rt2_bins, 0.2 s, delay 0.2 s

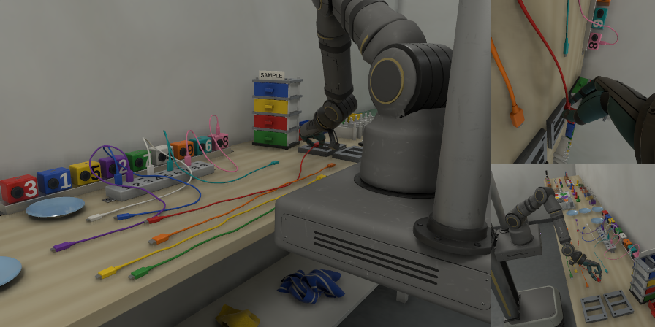R 453 -396 57, 14 -75 -64, 98 18 0, 4, tips 12 28 105, 13 52 106, 6 37 57. Base. Camera -169 653 326, 62 -74 -26, -76 -65 0

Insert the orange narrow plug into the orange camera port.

0 128 127 121 128 128 128 255 128 126 129 127 130 129 128 128 128 128 128 128
